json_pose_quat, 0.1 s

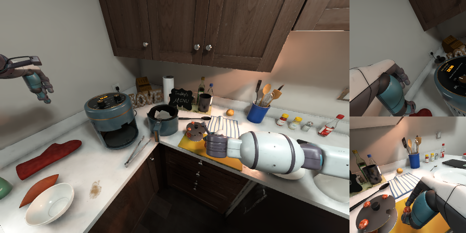R 649 -209 1015, 59 27 -76, 41 -91 0, 10, tips 22 36 153, 23 77 155, 9 55 83. L 600 550 1329, 21 14 -97, -82 -51 -25, 49, tips 22 -23 153, 30 -93 154, 6 -93 154. Base. Head 0 36. Camera 140 0 1546, 81 0 -59, 0 -100 0
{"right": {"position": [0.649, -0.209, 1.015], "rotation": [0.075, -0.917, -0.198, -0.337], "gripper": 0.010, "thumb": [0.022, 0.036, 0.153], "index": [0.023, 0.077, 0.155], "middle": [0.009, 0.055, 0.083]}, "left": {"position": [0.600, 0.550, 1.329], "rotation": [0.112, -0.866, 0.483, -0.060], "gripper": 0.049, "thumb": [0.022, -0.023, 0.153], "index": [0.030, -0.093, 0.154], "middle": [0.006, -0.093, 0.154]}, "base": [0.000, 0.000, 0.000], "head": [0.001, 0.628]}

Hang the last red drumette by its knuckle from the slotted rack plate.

{"right": {"position": [0.656, -0.192, 1.017], "rotation": [0.062, -0.924, -0.172, -0.336], "gripper": 0.000, "thumb": [0.022, 0.041, 0.151], "index": [0.024, 0.072, 0.154], "middle": [0.009, 0.055, 0.084]}, "left": {"position": [0.599, 0.550, 1.330], "rotation": [0.111, -0.867, 0.483, -0.062], "middle": [0.006, -0.093, 0.155]}}
